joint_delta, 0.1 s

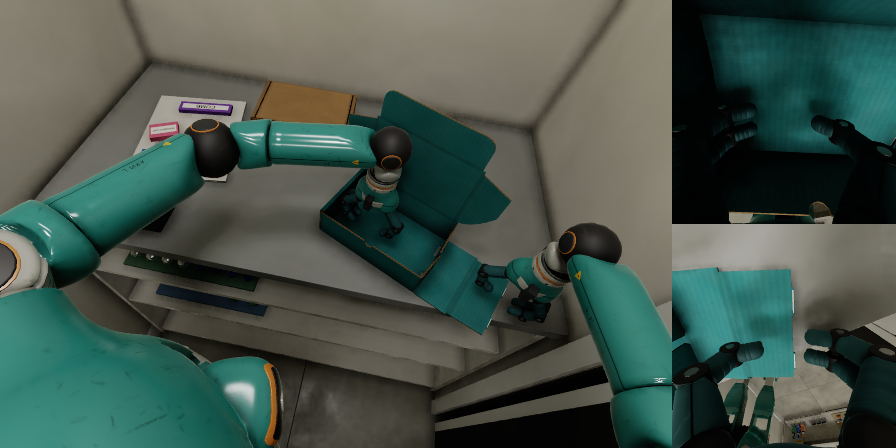R joints 93 50 -83 64 -78 78 -63, 598 -220 30, 0 10 -100, 8 -99 -10, 40, tips 0 -29 129, 12 28 131, -12 28 131. L joints 85 32 -60 69 -103 95 -33, 558 82 22, -1 1 -100, 9 -100 -1, 56, tips 0 37 135, 12 -36 136, -12 -36 136. Torso joints 470. Base. Camera 156 -113 667, 45 32 -83, 66 -75 7

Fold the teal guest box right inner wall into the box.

Rt500500500i500499500m500500500 L498495495493496497498501t500500500i500501500m500500500 B500500500
